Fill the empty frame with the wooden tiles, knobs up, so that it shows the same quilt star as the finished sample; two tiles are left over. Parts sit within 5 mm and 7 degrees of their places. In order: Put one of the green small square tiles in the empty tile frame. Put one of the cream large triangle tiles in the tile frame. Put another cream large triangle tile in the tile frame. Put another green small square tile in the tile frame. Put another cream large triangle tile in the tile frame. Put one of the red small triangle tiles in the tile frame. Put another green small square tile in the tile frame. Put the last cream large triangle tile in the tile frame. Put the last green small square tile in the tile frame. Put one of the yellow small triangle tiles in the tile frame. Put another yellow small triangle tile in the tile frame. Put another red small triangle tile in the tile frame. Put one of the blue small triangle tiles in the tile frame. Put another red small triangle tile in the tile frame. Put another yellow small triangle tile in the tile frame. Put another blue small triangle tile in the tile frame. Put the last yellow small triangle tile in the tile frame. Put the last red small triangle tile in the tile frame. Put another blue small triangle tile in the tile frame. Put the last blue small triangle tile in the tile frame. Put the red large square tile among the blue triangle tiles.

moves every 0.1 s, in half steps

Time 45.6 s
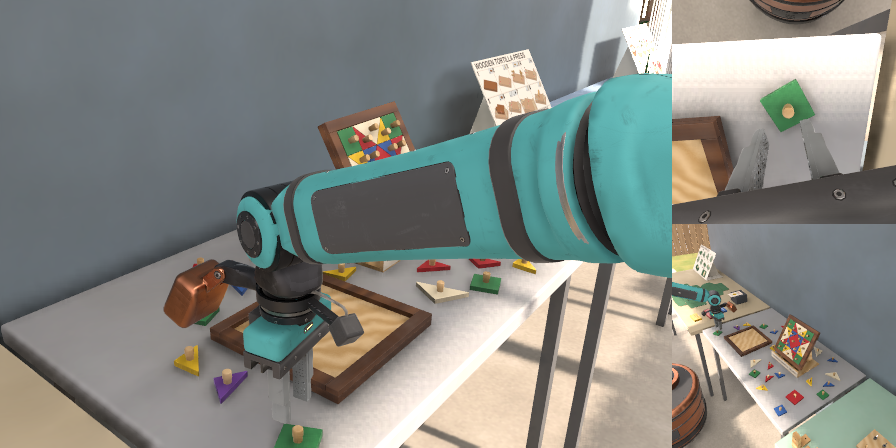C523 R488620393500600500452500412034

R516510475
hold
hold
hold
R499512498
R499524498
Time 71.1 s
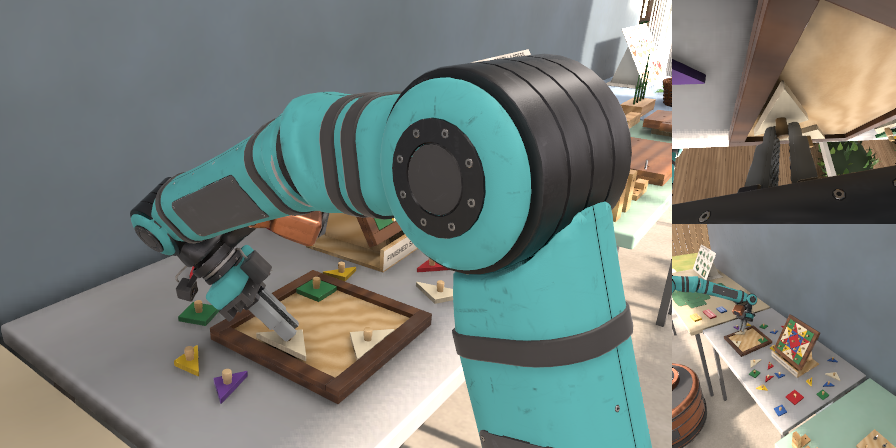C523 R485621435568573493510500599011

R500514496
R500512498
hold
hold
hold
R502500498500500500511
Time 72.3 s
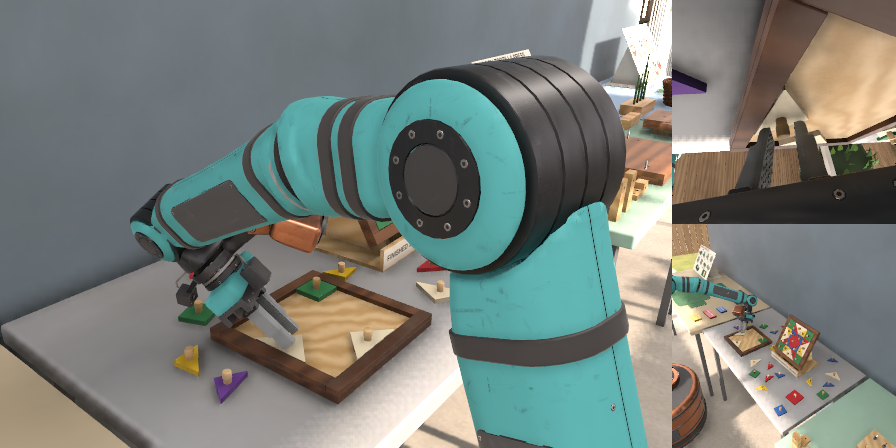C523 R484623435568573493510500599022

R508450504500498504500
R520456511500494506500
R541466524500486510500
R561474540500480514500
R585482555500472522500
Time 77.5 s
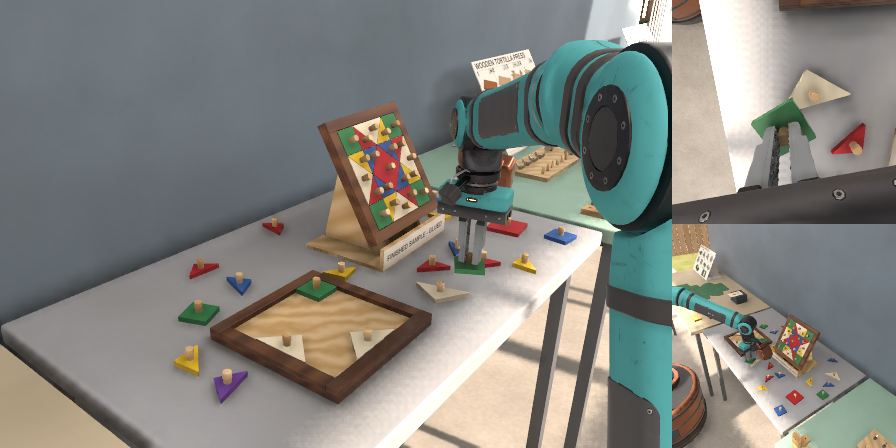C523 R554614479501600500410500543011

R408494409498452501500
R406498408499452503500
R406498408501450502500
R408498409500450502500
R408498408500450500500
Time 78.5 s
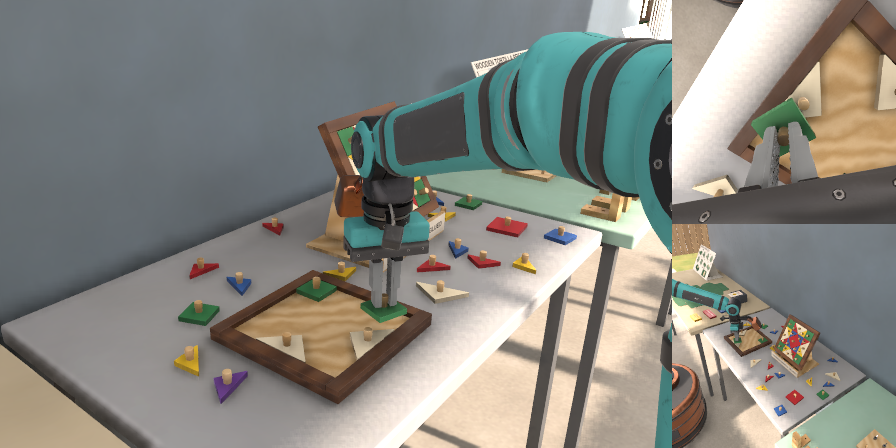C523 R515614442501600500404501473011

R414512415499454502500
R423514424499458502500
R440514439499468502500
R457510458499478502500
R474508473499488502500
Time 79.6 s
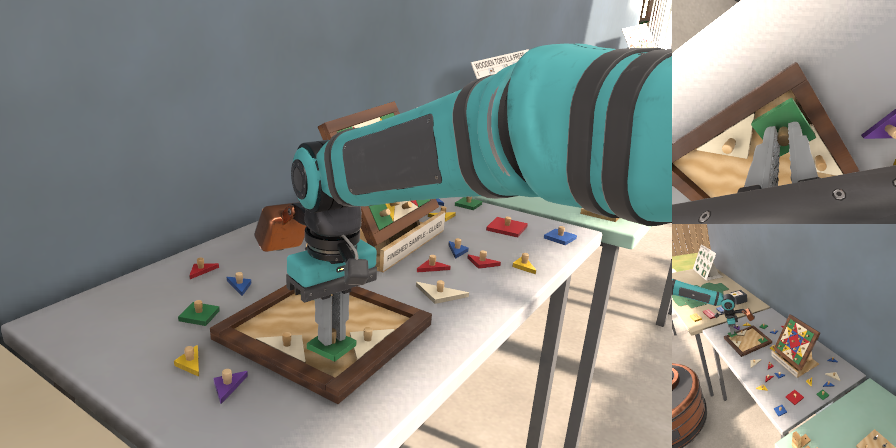C523 R499618426500600500416500445011

R501532498
R503536499
R501532498
R502524497
R501514496
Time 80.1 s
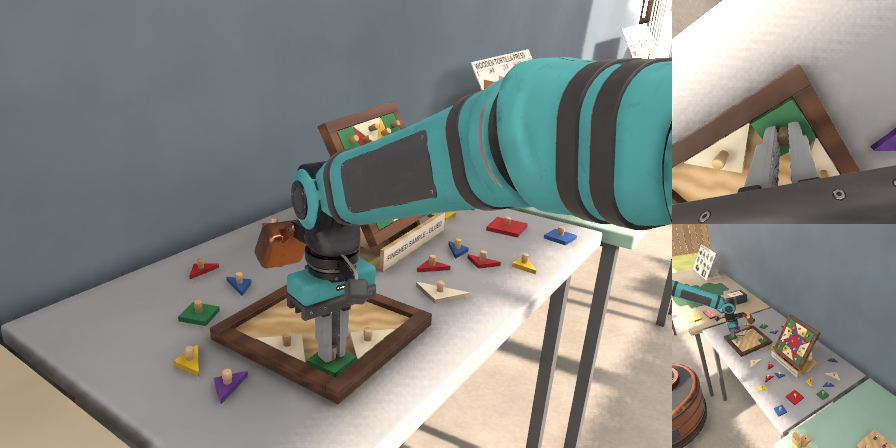C523 R499624426500600500417500445011

R502510497
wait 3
R501500498
hold
hold
R501502498
hold
hold
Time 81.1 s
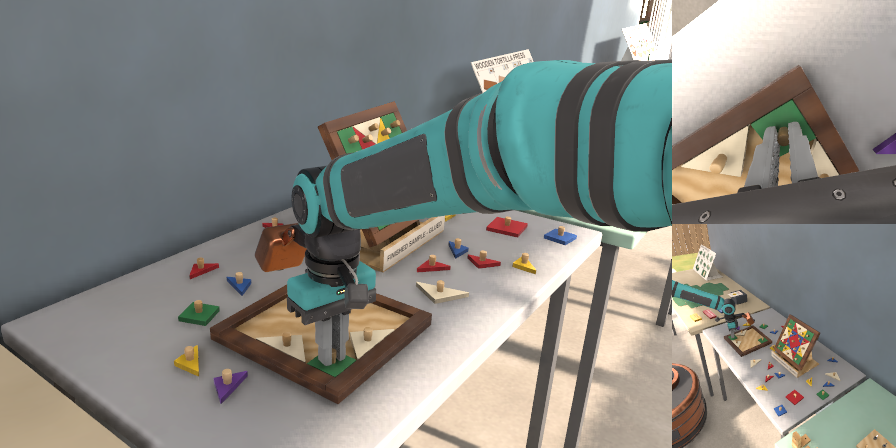C523 R499625425500600500417500445011

R501502498500500500511
hold
hold
hold
R501488498
R501468498
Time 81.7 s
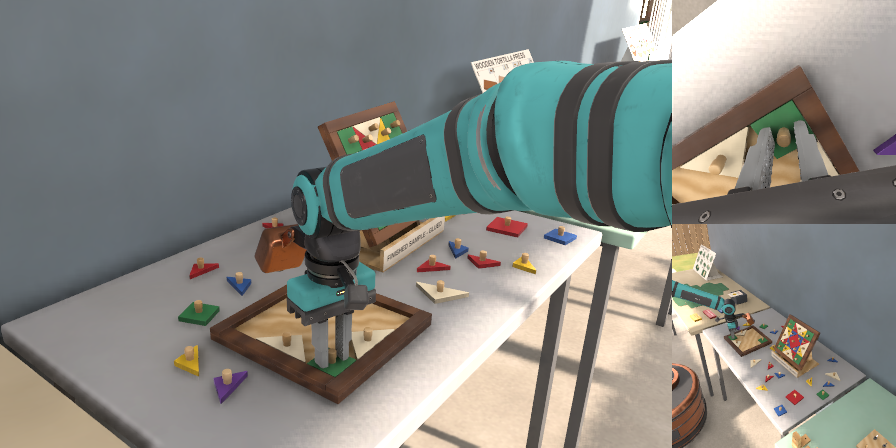C523 R499625425500600500417500445022

R505452503500498500512
R511448509500496500500
R522456524500490500500
R537464542500486500500
R554472562500480500500
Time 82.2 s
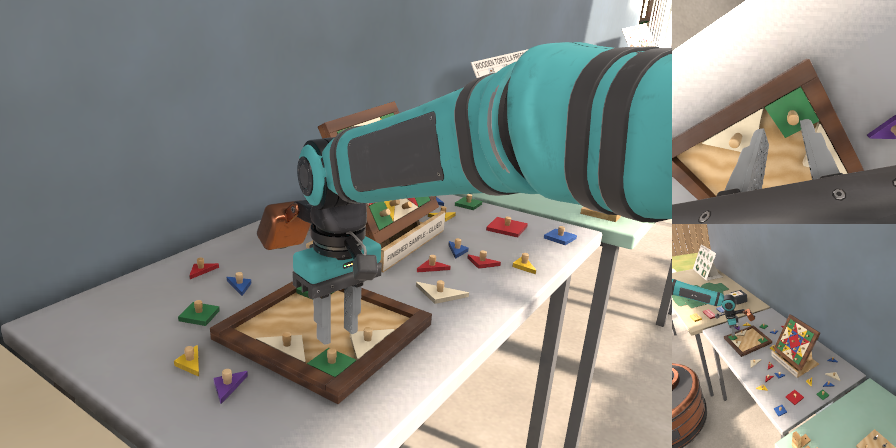C523 R501616429500600500419500441034

R568480579500474500500
R577488593500470500500
R582494598500468500500
R585498600500466500500
R584498599501466499500
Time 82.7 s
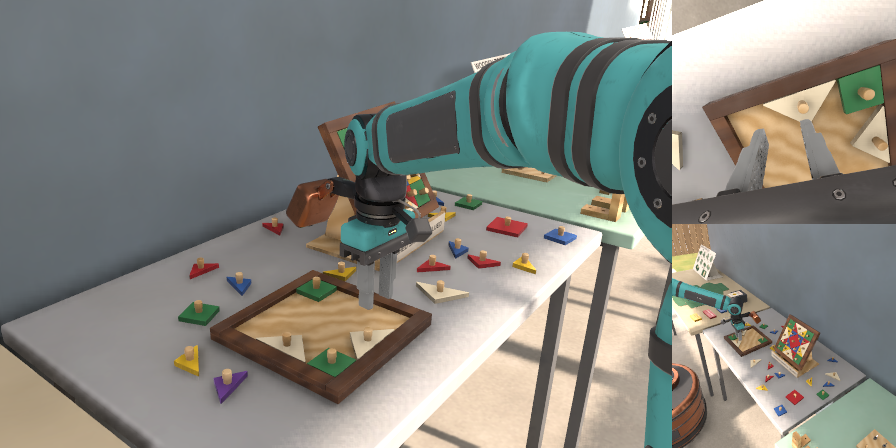C523 R516613447500600500433499426034

R584502599501466499500
R583508600502468499500
R585516599500468500500
R585524600500468500500
R579530593500470500500
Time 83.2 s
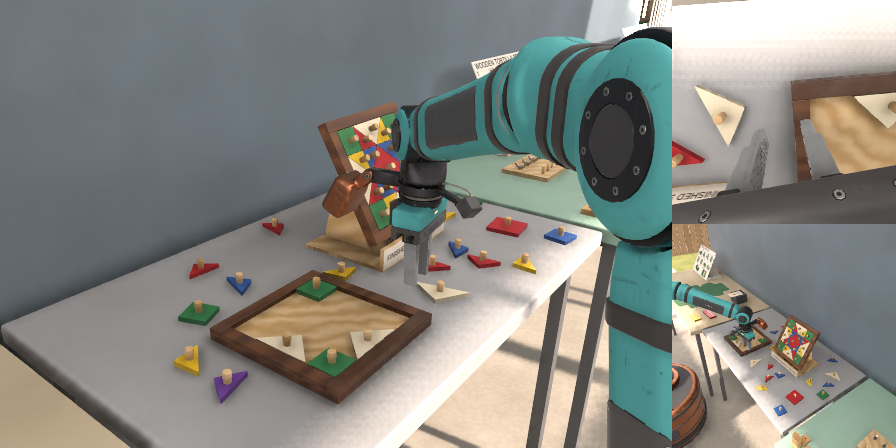C523 R534615468500600499453499412034

R571534582502472499500
R555532564502478499500
R541524545502484499500
R524518527
hold
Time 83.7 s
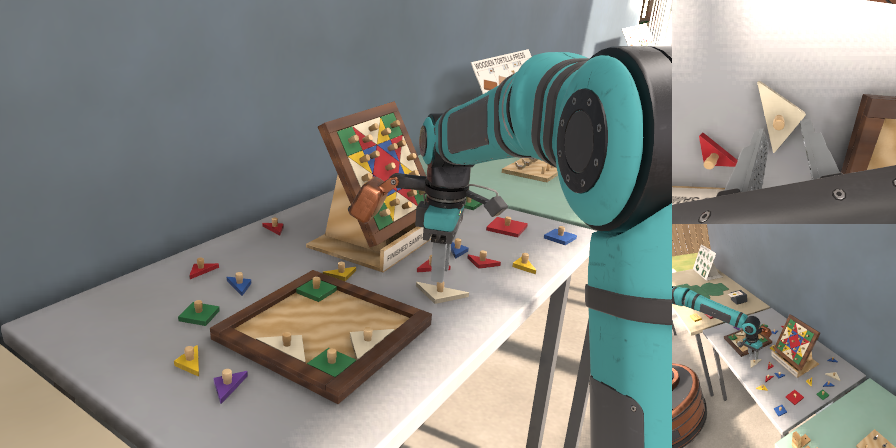C523 R545621482500600500467500406034

hold
hold
R501498497
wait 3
R501510497
R501522497
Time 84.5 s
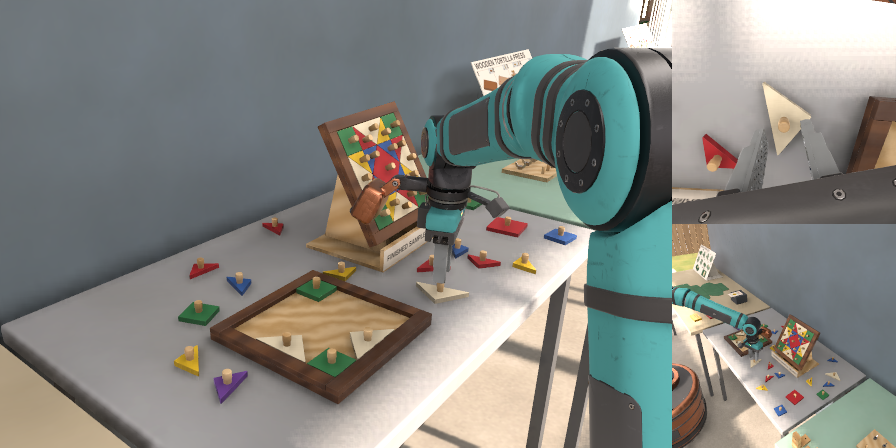C523 R545623482500600500467500406034

R501530497
R500530500
R500524500
R499518498
R501510497
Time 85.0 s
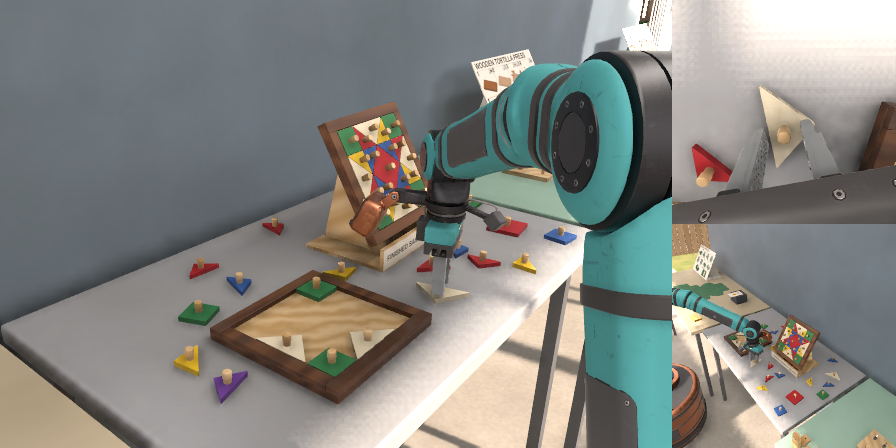C523 R545628482500600500467500406034

hold
hold
R501498497500498500466
hold
hold
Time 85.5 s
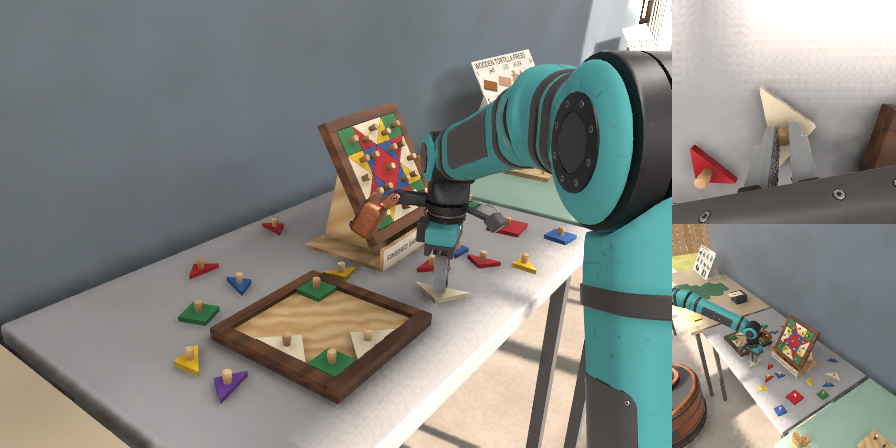C523 R545628482500600500468500405011

hold
R500498500
R500486500
R499472498
R494452496500498500500
R487440494500492500500
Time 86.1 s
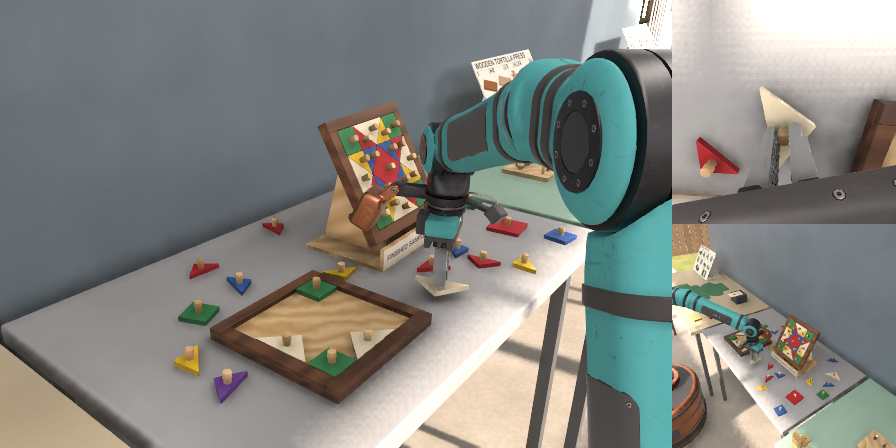C523 R544624482500600500468500405011

R474436492500484500500
R460442488500476500500
R442456482500466500500
R430470479500460500500
R422482478500456500500
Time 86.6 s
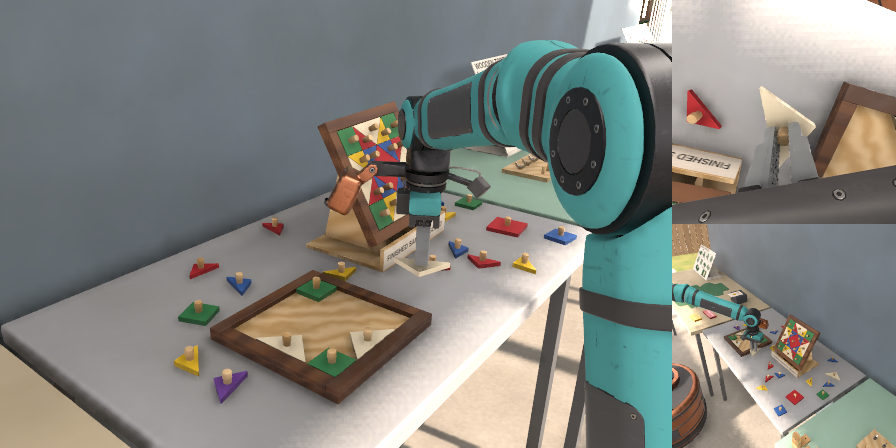C523 R534614479501600500489500401011

R420490477500454500500
R420496476500454502500
R420498475500452502500
R419500475500454502500
R418500476500452500500
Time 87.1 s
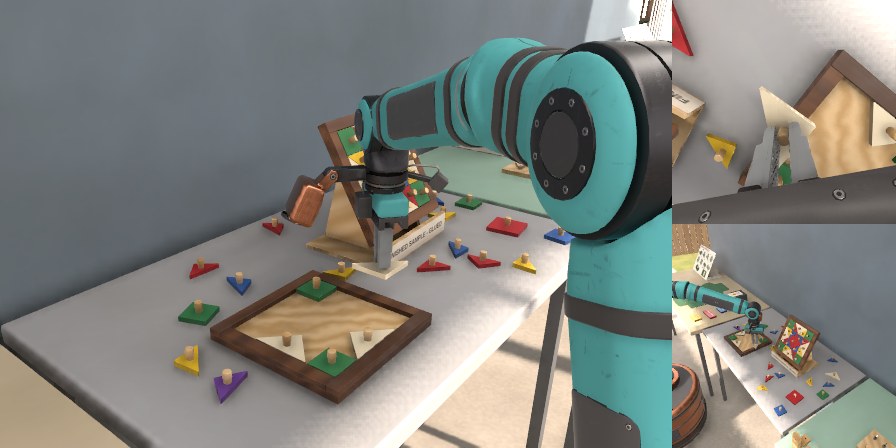C523 R517613475500600500522500403011

R419500476500454500500
R419498476500454500500
R419498476499454502500
R419500477499454502500
R420502476499452502500
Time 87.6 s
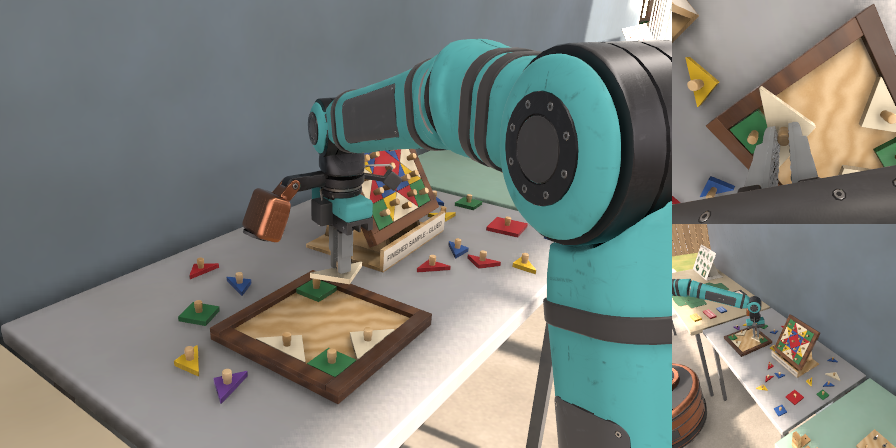C523 R500613470500600500554500416011

R419504476499452502500
R421506477500454500500
R422510476500456500500
R430512479500460500500
R440514481499464501500
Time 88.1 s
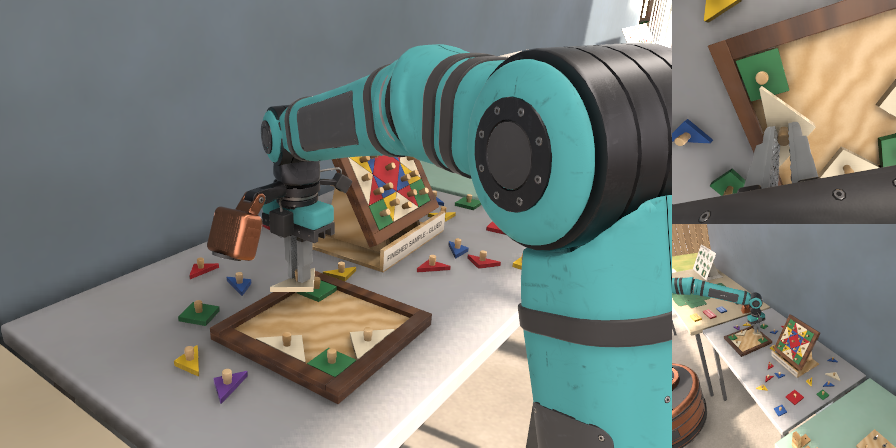C523 R484615466501600500578500437011

R456512485498474501500
R471508489500482500500
R485504493
hold
hold
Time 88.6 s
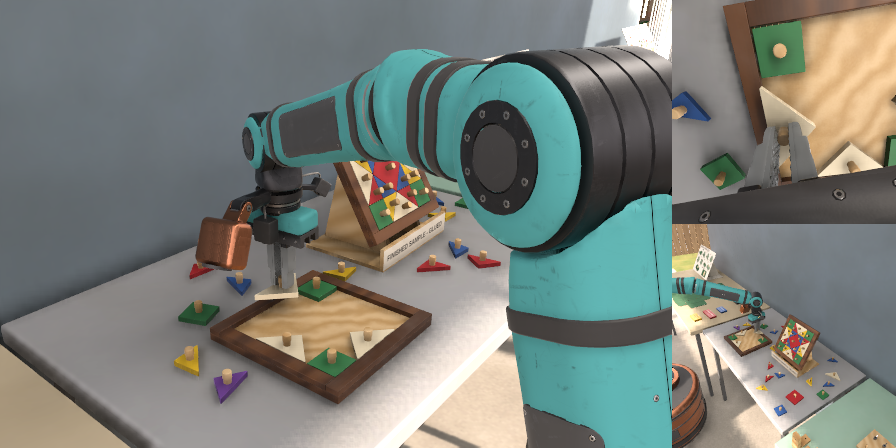C523 R479617464501600500584500445011

R502498499
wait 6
R502508499
R502520499
R503532501
R502536499500498500500
R502532499
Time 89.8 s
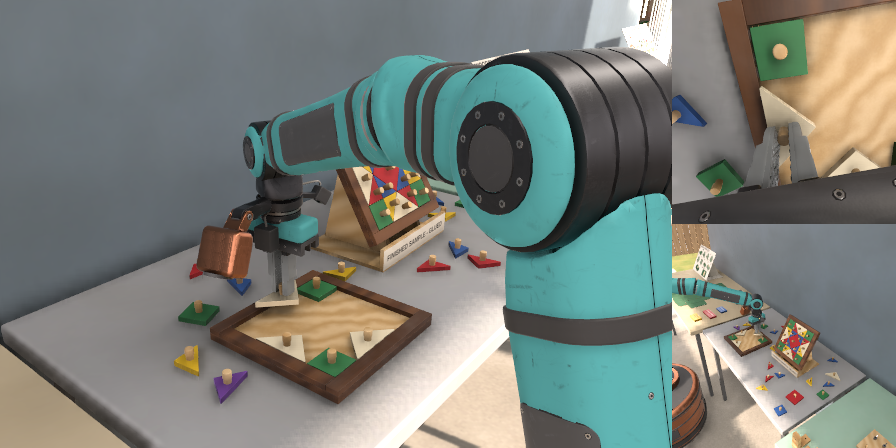C523 R479621464501600500584500446011

R500522500
R500514500
R500510500
hold
hold
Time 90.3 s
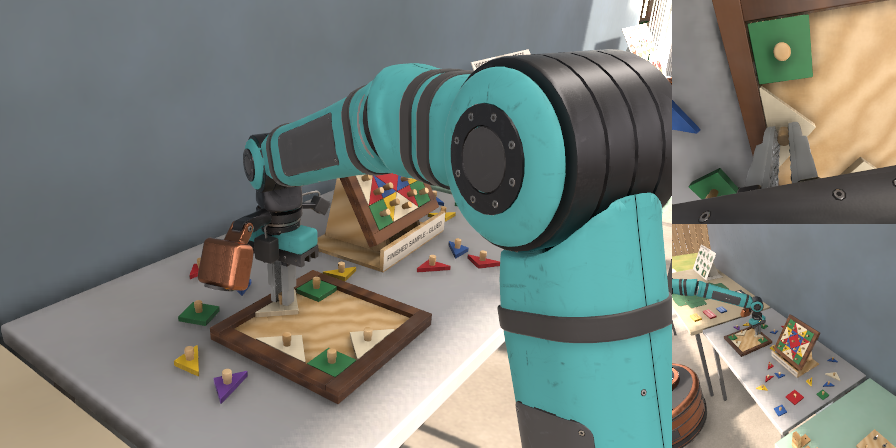C523 R479625465501600500584499446011

hold
R502500499501500502510
hold
hold
hold
R501486497
